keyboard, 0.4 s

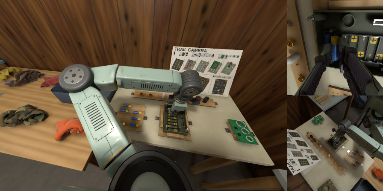R 166 442 319, 4 97 25, -16 26 -95, 13. Base. Camera 490, 0 71 70, 100 0 0

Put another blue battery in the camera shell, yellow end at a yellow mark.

> f3 w1 x6
